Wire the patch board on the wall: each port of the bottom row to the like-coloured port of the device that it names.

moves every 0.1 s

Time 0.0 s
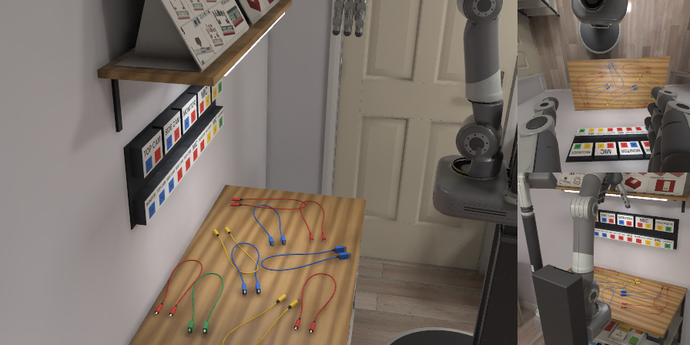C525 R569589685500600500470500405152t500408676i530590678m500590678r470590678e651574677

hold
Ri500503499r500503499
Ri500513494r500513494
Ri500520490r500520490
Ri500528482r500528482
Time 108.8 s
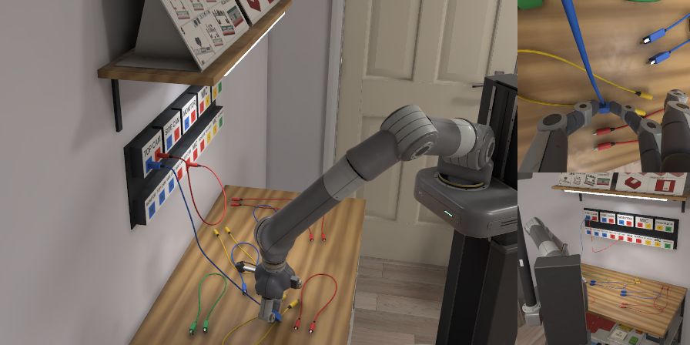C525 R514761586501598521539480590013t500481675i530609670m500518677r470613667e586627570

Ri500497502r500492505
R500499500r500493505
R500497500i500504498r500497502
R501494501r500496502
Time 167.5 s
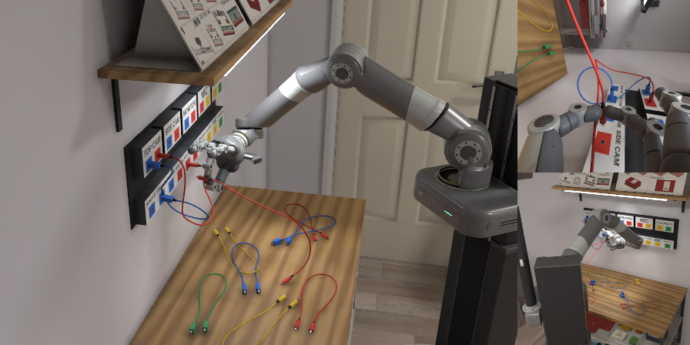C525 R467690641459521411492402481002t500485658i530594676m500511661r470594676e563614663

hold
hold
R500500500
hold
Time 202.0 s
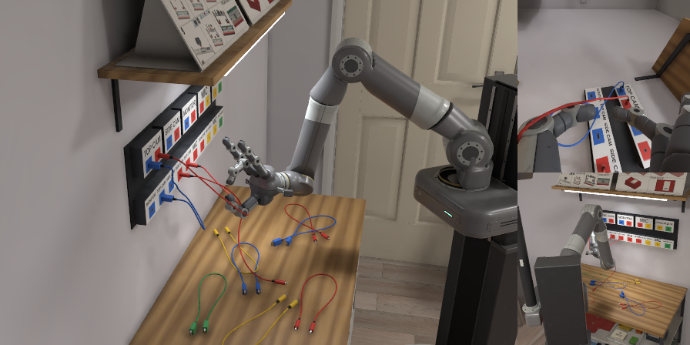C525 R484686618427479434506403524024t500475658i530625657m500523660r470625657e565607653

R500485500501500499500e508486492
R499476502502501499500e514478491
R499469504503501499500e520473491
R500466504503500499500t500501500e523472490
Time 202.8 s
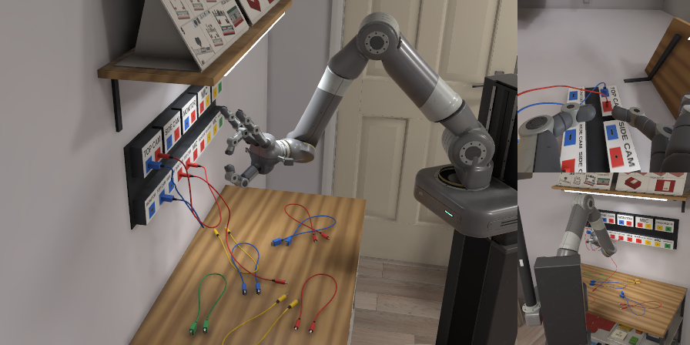C525 R483665620427486433503402517024t500475658i530625657m500523660r470625657e579590646

R499497501
R500499500
hold
hold
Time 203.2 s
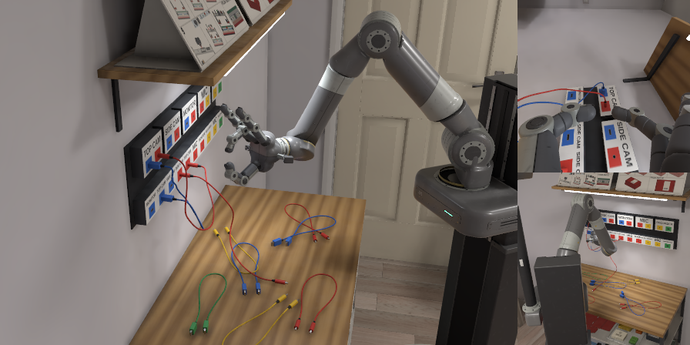C525 R483664620427486433503402517024t500475658i530625657m500523660r470625657e580589646

hold
hold
hold
hold
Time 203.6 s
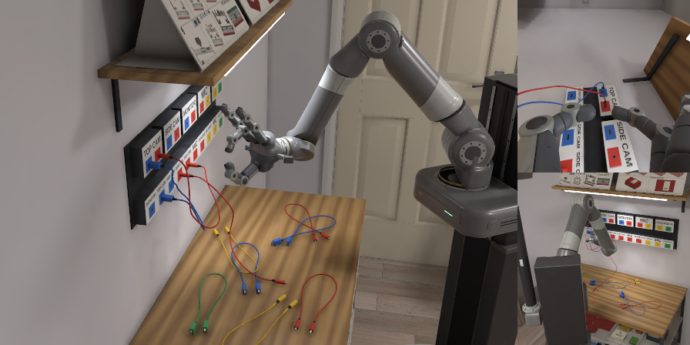C525 R483664620427486433503402517024t500475658i530625657m500523660r470625657e580589646

hold
hold
hold
hold
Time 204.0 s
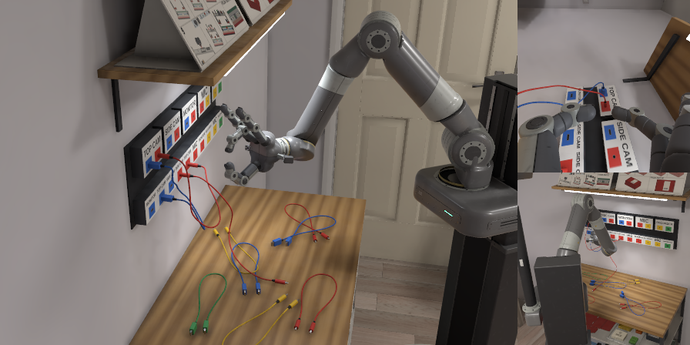C525 R483664620427486433503402517024t500475658i530625657m500523660r470625657e580589646

hold
hold
hold
hold
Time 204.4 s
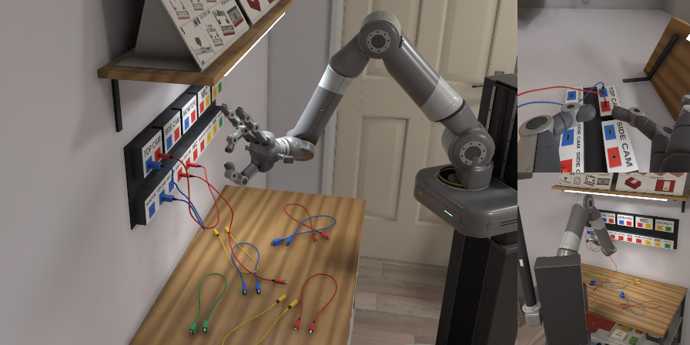C525 R483664620427486433503402517024t500475658i530625657m500523660r470625657e580589646

hold
hold
R501502500504501501500
R502505501508501503500
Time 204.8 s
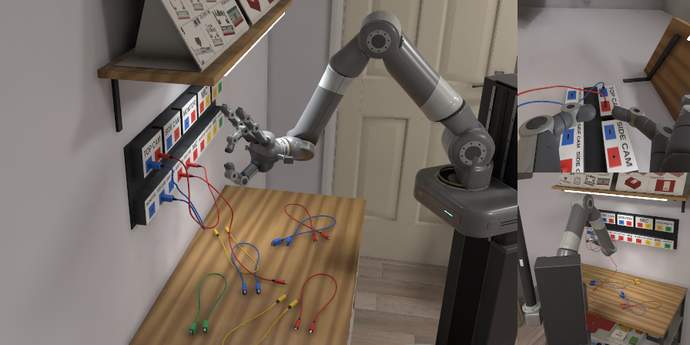C525 R483665620427487433504401515024t500475658i530625657m500523660r470625657e580589645

R505510502517501505500
R508517503527501508500
R511522503534500511500
R512525503537498512500e507495471
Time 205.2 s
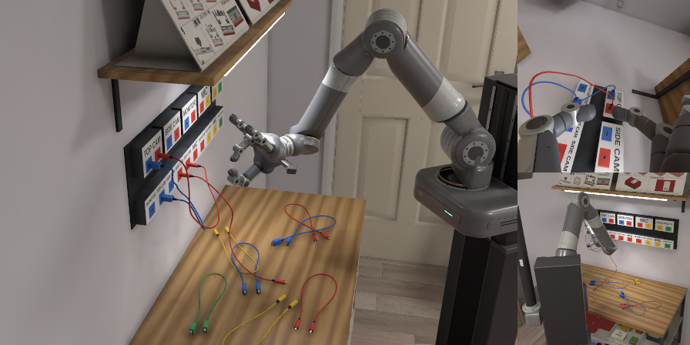C525 R487672621427503432516404478024t500475658i530625657m500523660r470625657e582587639

R511525504539496512500e507496469
R511525503539494511500e508497470
R512525504538491511500e507499470
R512526504538488511500
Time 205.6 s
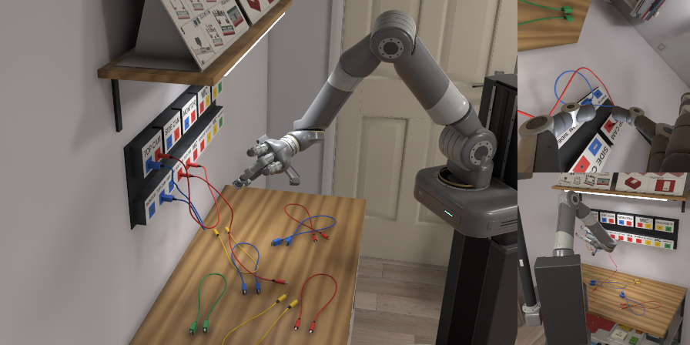C525 R492684623430529435537436432024t500475658i530625657m500523660r470625657e585586626

R511526503537486510500
R511526503537484509500
R511525503536482509500e502510463
R511526503535480508500e500515461
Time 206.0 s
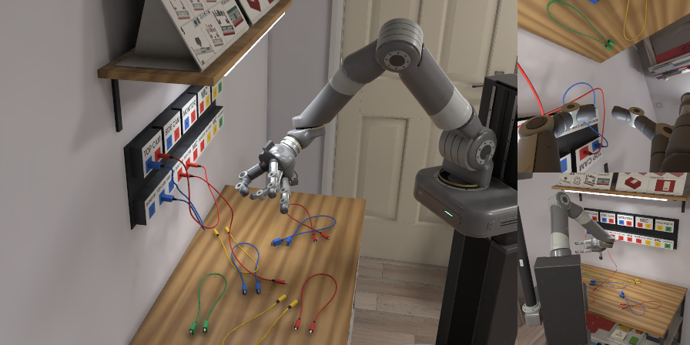C525 R496694624438551441559480421024t500475658i530625657m500523660r470625657e586589612

R510526502533478507500e500518462
R510526502532476506500e499522463
R510526503531474505500e498525463
R510527503530472504500e498529463
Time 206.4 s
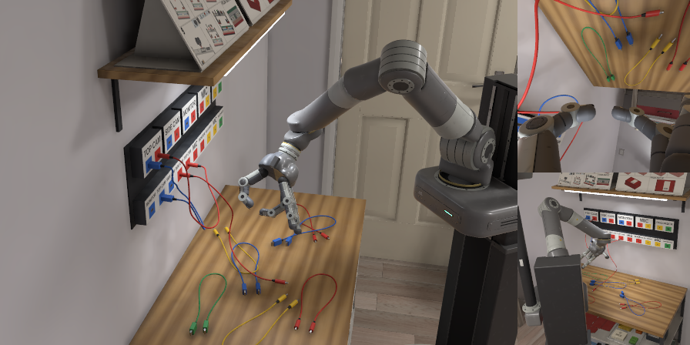C525 R502708626452575454585526454024t500475658i530625657m500523660r470625657e585598596

R510527502528470502500e498532465
R510527502526469501500e498534467
R511527502525468500500e498536469
R511527502523467498500e499537471
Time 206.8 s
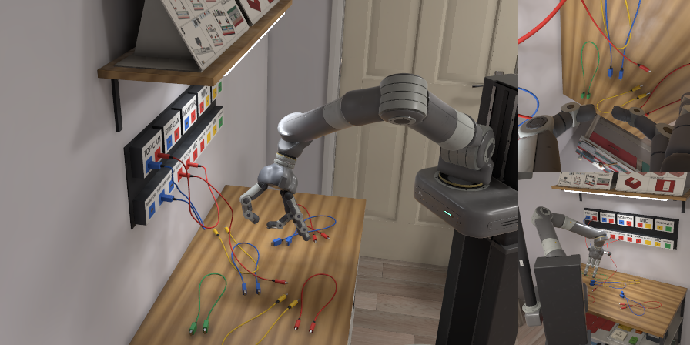C525 R506719628467588467593537504024t500475658i530625657m500523660r470625657e584613581

R510527502521466497500
R510528503520465495500
R510528503518464493500
R510528502516464492500e500539482
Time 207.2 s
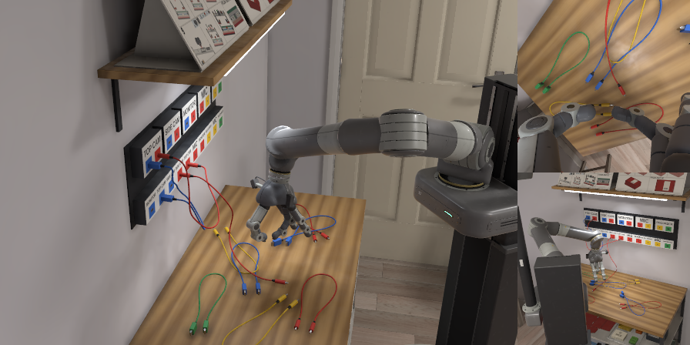C525 R511731629486598484576521561024t500475658i530625657m500523660r470625657e583630572

R510527502513466491500e500541484
R509527502511469491500e500538488
R507528502508475492500
R506529502506481493500
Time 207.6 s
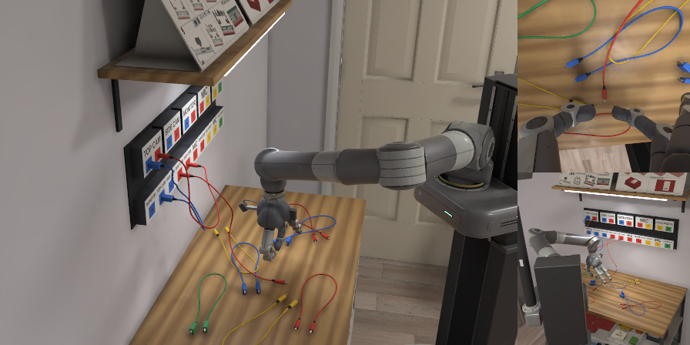C525 R516745631505600502534497594024t500475658i530625657m500523660r470625657e583646566

R503526501503489496500
R502522500501496499500
R501515501500499500500
R500507500
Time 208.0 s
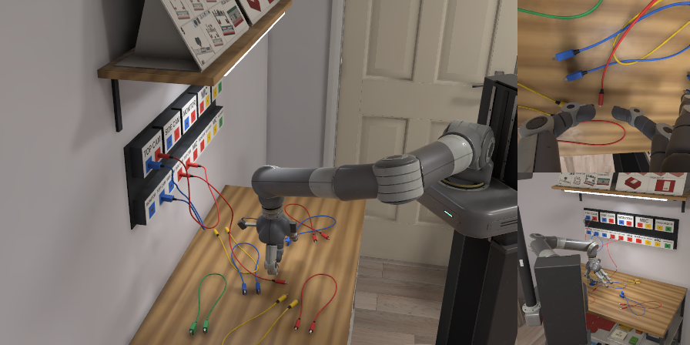C525 R517754631508599505523493597024t500475658i530625657m500523660r470625657e582653566

hold
R500501500
hold
hold
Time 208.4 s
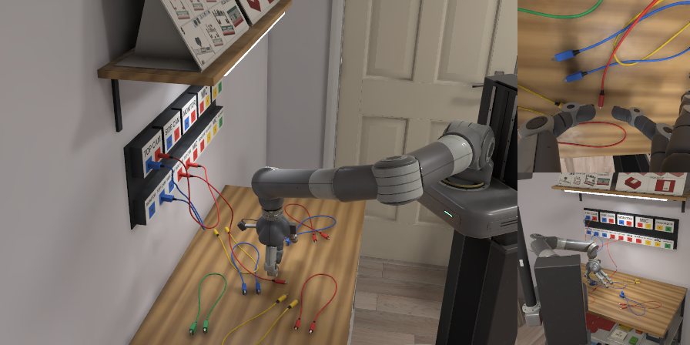C525 R517755631508600505523493597024t500475658i530625657m500523660r470625657e582653566

hold
R500501500
R500504500500501500500
R500509500500502499500
R501514500500503499500
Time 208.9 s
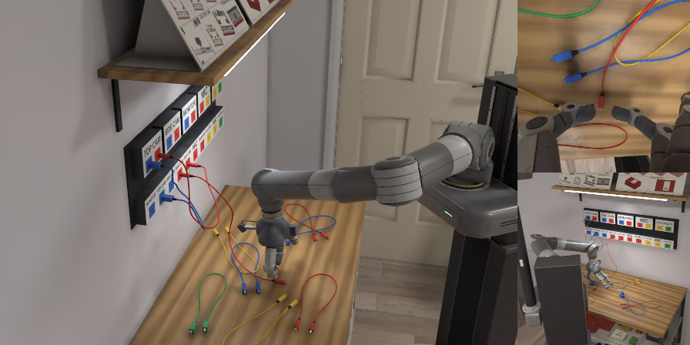C525 R517757631509599505524493597024t500475658i530625657m500523660r470625657e581654567

R501518500500504499500
R501519500499503499500
R500517500
R500514501500501500500
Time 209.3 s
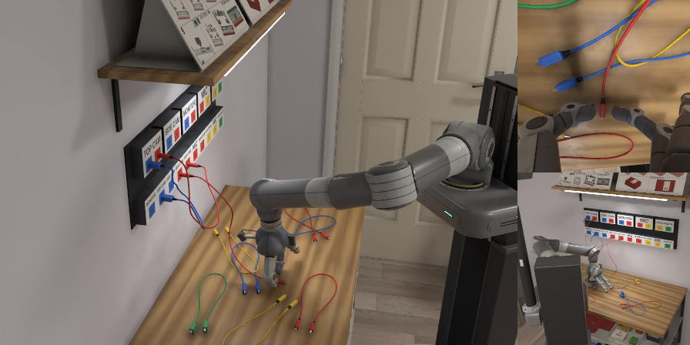C525 R517765631511599504528493596024t500475658i530625657m500523660r470625657e579658568

R501512500e500512499
R500510500
R499507500
R500505501
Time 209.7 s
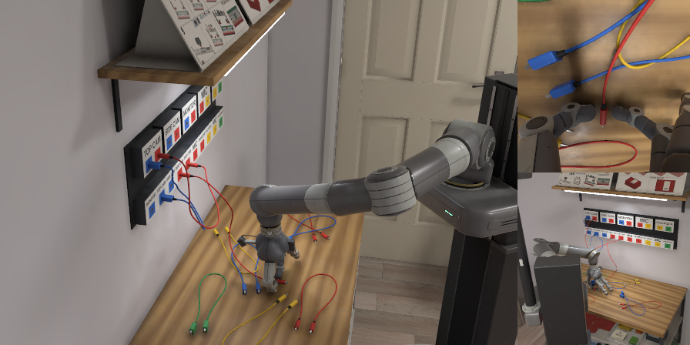C525 R518769631510599504529493596023t500476656i530625657m500523660r470625657e579661568

hold
R500504501t500499502
Rt500499503
Rt500498503
hold
Rt500498504
Rt500502503m500496500
R501504501t500503502m500495500
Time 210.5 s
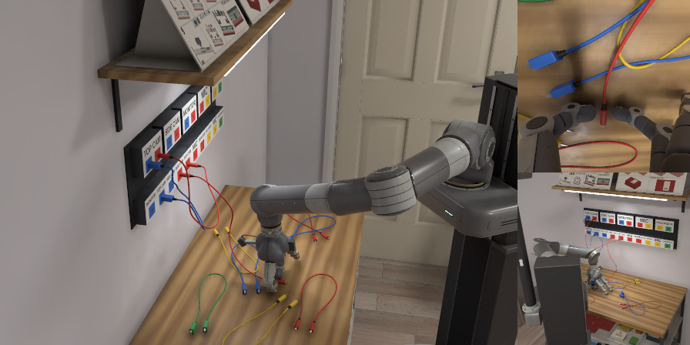C525 R518769631510599503529494596023t500476656i530625657m500523660r470625657e579661568

Rt500503501m500495500
Rt500503501m500495500
R502504503m500495500
Rm500495500
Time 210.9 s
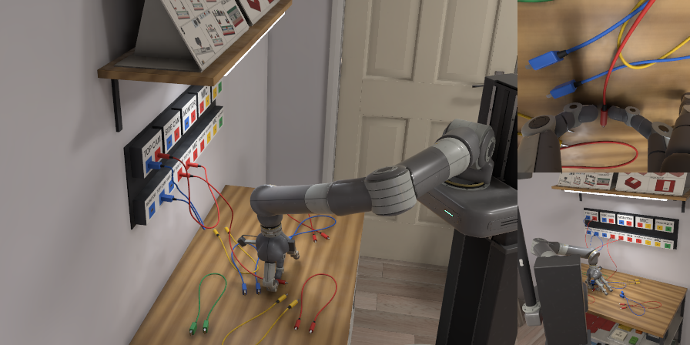C525 R518769631510599503529494596013t500480656i530625657m500516660r470625657e579661568

Rt500502501m500495500
Rt500503501m500495500
Rm500495500
R501503501t500498501m500499500
